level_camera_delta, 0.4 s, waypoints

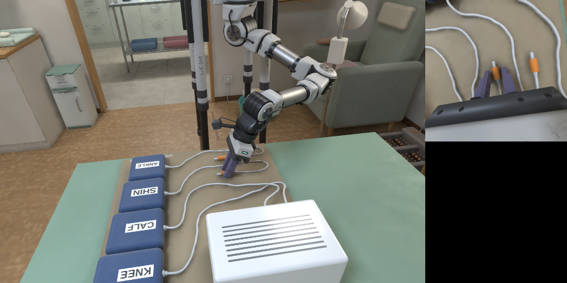R 13 548 636, -41 91 -10, -12 5 99, 25. Base. Camera 574, -3 57 82, 100 6 0

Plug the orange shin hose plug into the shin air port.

R500499500500499499475 B500500500
